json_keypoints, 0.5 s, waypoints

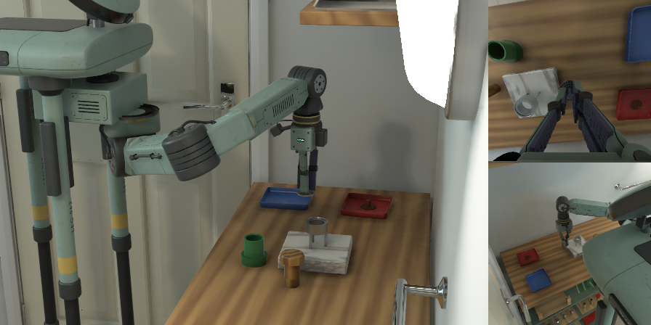R 633 68 139, 0 0 -100, 5 100 0, 9. Base. Camera 1030 -1640 776, -29 90 -32, 95 30 -1
{"arm": {"points": [633.2, 67.9, 259.0, 632.6, 54.1, 138.9, 634.1, 82.9, 139.0]}, "base": [0.0, 0.0, 0.000]}

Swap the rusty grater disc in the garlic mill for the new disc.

{"arm": {"points": [679.0, -30.3, 255.0, 678.7, -40.4, 135.0, 679.8, -20.2, 135.0]}, "base": [0.2, 0.0, 0.000]}
